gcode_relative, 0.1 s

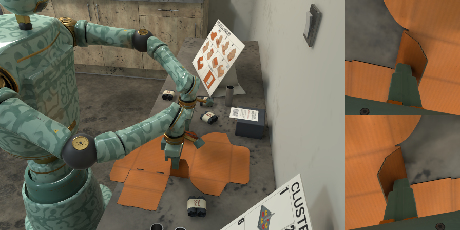R 583 -110 51, 1 1 -100, -5 -100 -1, 0. L 597 94 51, -1 1 -100, -6 -100 -1, 0. Base. Camera 694 -790 758, -14 80 -58, 99 16 -2

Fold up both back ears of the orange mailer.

T1 G91 G1 X0.9 Y6.2 Z-8.3
T2 G91 G1 X-0.2 Y-6.1 Z-8.2
